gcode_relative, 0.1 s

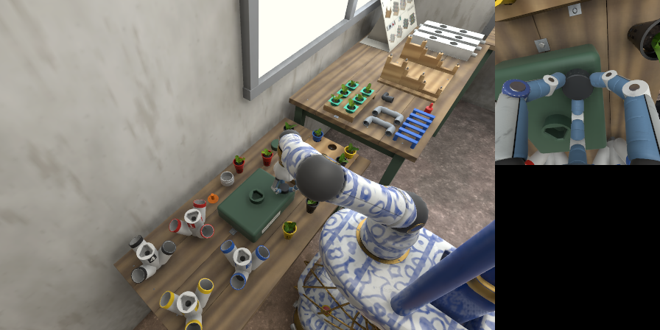R 433 9 94, 1 0 -100, -76 66 -1, 34, tips 0 -25 146, 22 13 146, -21 12 146. Base. Camera 104 555 980, 44 -47 -77, -75 -66 -3

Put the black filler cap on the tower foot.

G91 G1 X0.0 Y0.0 Z0.0 A0.0 B0.0 C0.5 S21.3
M100 (thumb) 0.0 -7.1 2.0
M100 (index) 8.0 6.1 3.0
M100 (middle) -7.1 4.0 2.0
